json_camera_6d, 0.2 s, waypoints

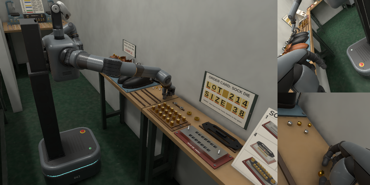R 193 36 1451, -4 88 48, 58 -37 73, 12, tips 17 26 107, 26 66 109, 6 44 75, -13 40 66. L -547 -355 1892, -2 87 48, -64 -38 67, 45, tips 17 -4 124, 27 -88 125, 6 -44 75, -13 -40 66. Base. Camera 1485, 3 -88 -48
{"right": {"position": [0.193, 0.036, 1.451], "rotation": [-0.817, -0.302, 0.491, 0.576, -0.372, 0.728], "gripper": 0.012, "thumb": [0.017, 0.026, 0.107], "index": [0.026, 0.066, 0.109], "middle": [0.006, 0.044, 0.075], "ring": [-0.013, 0.040, 0.066]}, "left": {"position": [-0.547, -0.355, 1.892], "rotation": [-0.768, 0.299, -0.566, -0.640, -0.381, 0.667], "gripper": 0.045, "thumb": [0.017, -0.004, 0.124], "index": [0.027, -0.088, 0.125], "middle": [0.006, -0.044, 0.075], "ring": [-0.013, -0.040, 0.066]}, "base": [0.000, 0.000, 0.000]}

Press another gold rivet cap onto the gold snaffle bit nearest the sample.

{"right": {"position": [0.193, 0.039, 1.453], "rotation": [-0.817, -0.290, 0.498, 0.576, -0.371, 0.729], "gripper": 0.012, "thumb": [0.017, 0.026, 0.107], "index": [0.026, 0.067, 0.109], "middle": [0.006, 0.044, 0.075], "ring": [-0.013, 0.040, 0.066]}, "left": {"position": [-0.547, -0.355, 1.892], "rotation": [-0.768, 0.299, -0.566, -0.640, -0.381, 0.667], "gripper": 0.045, "thumb": [0.017, -0.004, 0.124], "index": [0.027, -0.088, 0.125], "middle": [0.006, -0.044, 0.074], "ring": [-0.013, -0.040, 0.067]}, "base": [0.000, 0.000, 0.000]}
